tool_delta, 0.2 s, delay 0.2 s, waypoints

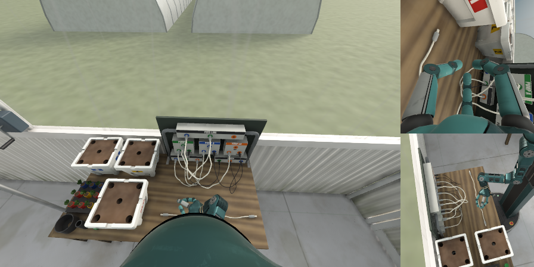R -100 815 228, -73 50 46, 17 -53 83, 24, tips 0 -20 152, 18 10 153, -17 10 152. Base. Camera 1728, 0 74 67, 100 0 0

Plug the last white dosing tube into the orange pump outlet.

R496439559530509491499t500500499i500500500m501500500 B500500500
